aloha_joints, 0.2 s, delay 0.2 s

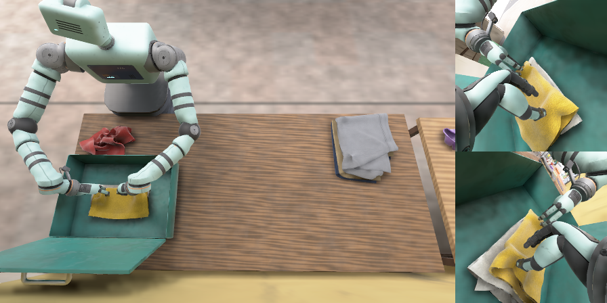R joints 78 41 -56 71 121 -77 -33, 602 -75 79, 9 0 -100, -1 100 0, 31, tips 13 12 105, 18 48 106, 4 63 105. L joints 69 30 -35 72 108 -93 -24, 598 56 80, 10 0 -100, 0 100 0, 32, tips 13 -11 105, 18 -48 105, 3 -63 105. Torso joints 183. Base. Camera 778 485 1135, -33 -1 -94, -1 100 -1
[1.204, 0.531, -0.611, 1.257, 1.880, -1.619, -0.418, 0.39, 0.013, -0.011, 0.105, 0.018, -0.048, 0.105, 0.003, -0.063, 0.105, 1.358, 0.720, -0.981, 1.246, 2.119, -1.338, -0.578, 0.38, 0.013, 0.012, 0.105, 0.018, 0.048, 0.106, 0.004, 0.063, 0.105, 0.183, 0.000, 0.000, 0.000]

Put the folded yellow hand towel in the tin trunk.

[1.223, 0.511, -0.621, 1.227, 1.892, -1.629, -0.406, 0.11, 0.013, -0.029, 0.105, 0.018, -0.048, 0.105, 0.003, -0.051, 0.105, 1.374, 0.692, -0.985, 1.208, 2.135, -1.356, -0.571, 0.10, 0.013, 0.029, 0.105, 0.018, 0.048, 0.106, 0.004, 0.051, 0.105, 0.183, 0.000, 0.000, 0.000]
